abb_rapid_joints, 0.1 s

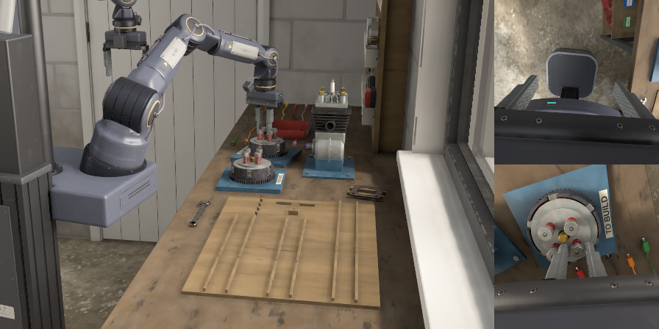R joints -7 69 -61 49 37 73 163, 632 -358 96, 0 0 -100, 23 97 0, 25. L joints -47 28 -6 93 -13 74 46, 377 -20 291, 0 0 -100, 0 -100 0, 110. Torso joints 531. Base. Camera -1390 -1011 668, 90 32 -31, 33 -94 0
T_ROB_R: MoveAbsJ [-7.2,68.7,-60.5,48.7,37.4,73.2,162.8], vmax, fine, tool0;
T_ROB_R: g_MoveTo 24.8;
T_ROB_L: MoveAbsJ [-46.5,27.6,-5.7,92.7,-12.9,73.7,46.3], vmax, fine, tool0;
T_ROB_L: g_MoveTo 110.0;
Set_torso [531.4];
Set_base [0.0,0.0,0.0];

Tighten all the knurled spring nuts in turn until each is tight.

T_ROB_R: MoveAbsJ [-7.5,68.1,-60.7,48.6,37.1,74.0,162.9], vmax, fine, tool0;
T_ROB_R: g_MoveTo 32.8;
Set_base [-0.1,-0.1,0.0];
